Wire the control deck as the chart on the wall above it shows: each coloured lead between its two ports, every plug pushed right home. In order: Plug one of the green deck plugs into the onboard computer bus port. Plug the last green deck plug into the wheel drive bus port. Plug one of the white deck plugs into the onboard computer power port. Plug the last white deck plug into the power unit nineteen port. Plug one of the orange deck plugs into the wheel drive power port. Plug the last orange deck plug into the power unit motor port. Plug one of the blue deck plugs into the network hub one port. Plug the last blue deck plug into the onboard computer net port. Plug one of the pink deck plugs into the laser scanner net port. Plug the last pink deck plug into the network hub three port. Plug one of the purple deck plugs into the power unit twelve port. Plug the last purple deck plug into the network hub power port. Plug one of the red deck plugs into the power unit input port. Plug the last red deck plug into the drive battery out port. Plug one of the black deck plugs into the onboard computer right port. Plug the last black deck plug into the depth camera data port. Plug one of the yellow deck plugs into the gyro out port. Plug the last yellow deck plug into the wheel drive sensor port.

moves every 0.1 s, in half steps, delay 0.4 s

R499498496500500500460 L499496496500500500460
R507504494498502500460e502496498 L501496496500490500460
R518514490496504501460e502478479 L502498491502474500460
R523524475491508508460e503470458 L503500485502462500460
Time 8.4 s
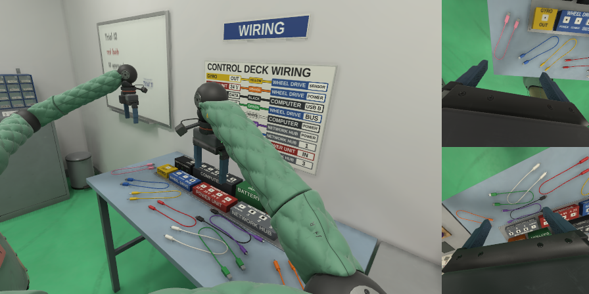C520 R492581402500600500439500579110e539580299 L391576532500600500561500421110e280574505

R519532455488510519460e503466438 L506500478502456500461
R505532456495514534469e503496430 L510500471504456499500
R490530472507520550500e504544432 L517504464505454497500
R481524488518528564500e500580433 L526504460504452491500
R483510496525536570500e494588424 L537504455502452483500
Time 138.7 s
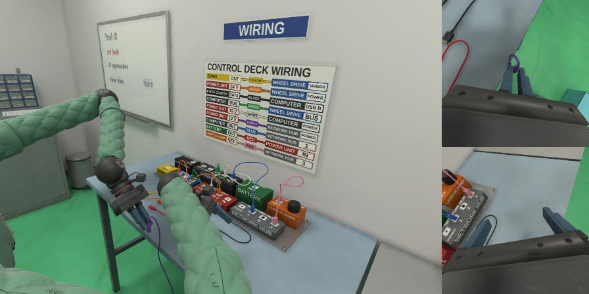C520 R507625390576563485481500402109e500578278 L444630403558576471454500411012e361551528

hold
hold
hold
hold
hold
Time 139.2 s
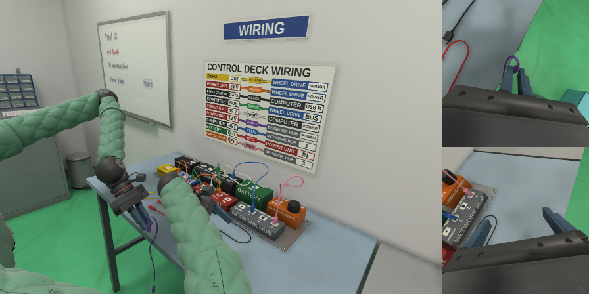C520 R507625390576563485481500402109e500578278 L444630403558576471454500411012e361551528

hold
hold
hold
hold
hold
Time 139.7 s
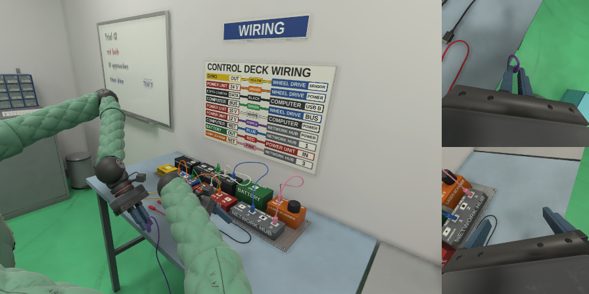C520 R507625390576563485481500402109e500578278 L444630403558576471454500411012e361551528

hold
R505492495500500500460 L495482497
R513486485500500500460 L494460493
R527476472500500500460 L494432489
R537468461500500500460 L492410483e485430489
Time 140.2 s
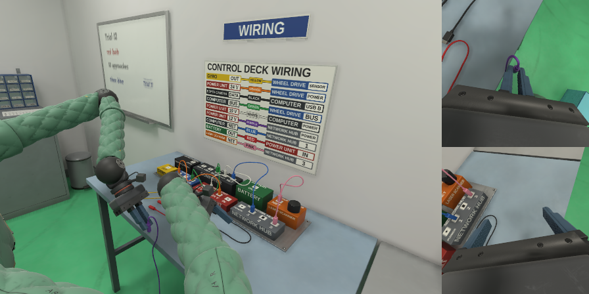C520 R507625390576563485481500402109e500578278 L444630403558576471454500411012e361551528

R544462456500500500472 L492392481e480416482
R548462455 L494388481e477418480
R552462454 L497384484e474424483
R550462455 L501386487e474432483
R552464454 L508384490e474438483
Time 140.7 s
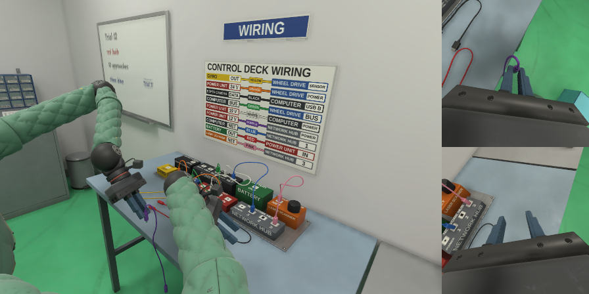C520 R514620384576564485481500402035e497576270 L443615400558576471454500411012e360541526

R554468456 L510384492e478446482
R556470455 L512386491e482454483
R556470457 L512386491e484460485
R554472458 L511386494e486468485
R556470457 L511382494e490470484
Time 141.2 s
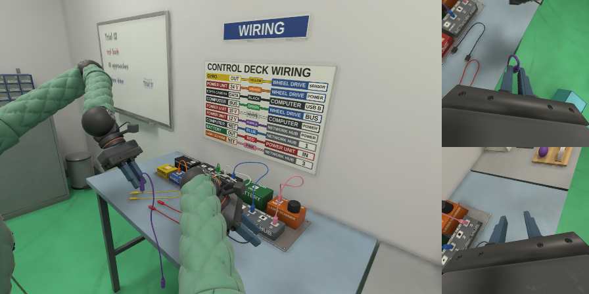C520 R528612372576564485481500402036e491574255 L444586396558576471454500411012e352520520

R556470455 L511384494e496472482
R556470455 L512384491e500472482
R554474458 L510390492e504476481
R549476463 L511400494e506480482
R539480471 L507422496e509486486
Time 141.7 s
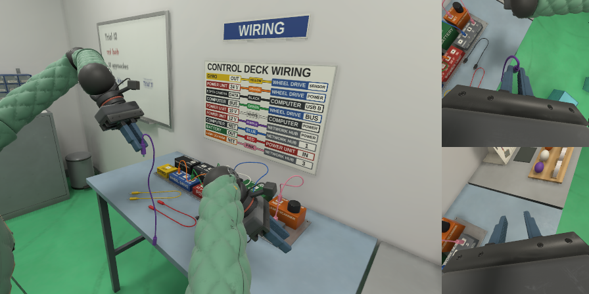C520 R543605360576564485481500402036e485574244 L447557394557576471454500411012e346508516

R524484480 L503446497e510492490
R510488492 L500472500e509500496
L498488500e510504498
R496496501500500498500 L496496501e510506500
Le510506500
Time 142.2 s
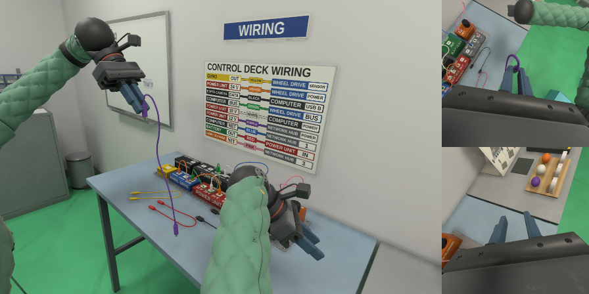C520 R556600350576564485481500402036e480573238 L451533392557576471454500411012e345500511

hold
hold
hold
hold
hold
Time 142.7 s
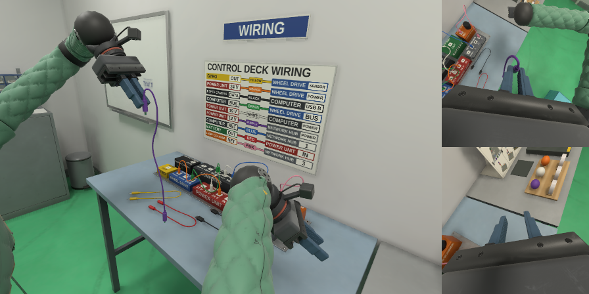C520 R557599350576563485481500402036e480573237 L451530392558576470454500411012e345499510

hold
hold
hold
hold
hold
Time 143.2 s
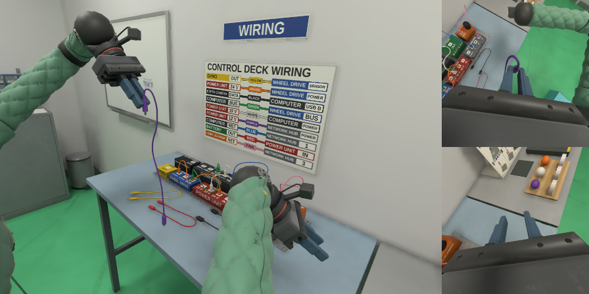C520 R557599350576563485481500402036e480574237 L451530392558576471454500411012e345499510

hold
hold
hold
hold
hold
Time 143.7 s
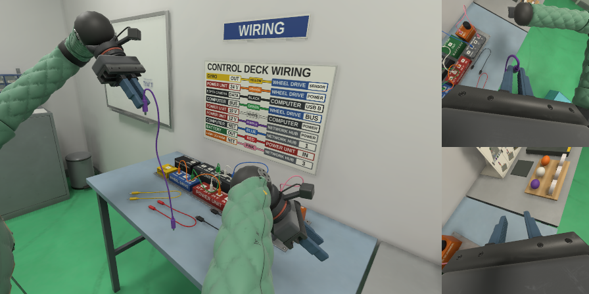C520 R557599350576563485481500402036e480574237 L451530392558576471454500411012e345499510

hold
hold
hold
hold
hold
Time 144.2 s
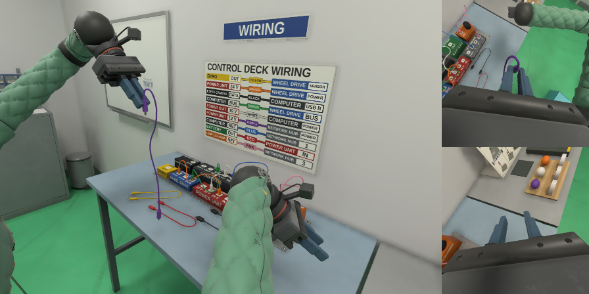C520 R557599350576563485481500402036e480574237 L451530392558576471454500411012e345499510

hold
hold
hold
hold
hold
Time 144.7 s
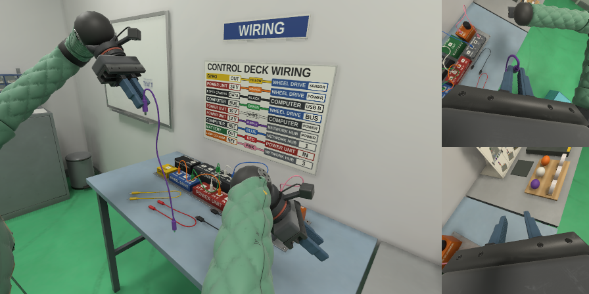C520 R557599350576563485481500402036e480574237 L451530392558576471454500411012e345499510

hold
hold
hold
hold
hold
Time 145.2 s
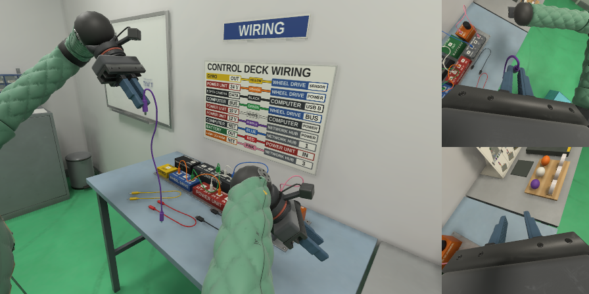C520 R557599350576563485481500402036e480574237 L451530392558576471454500411012e345499510

hold
hold
hold
hold
hold
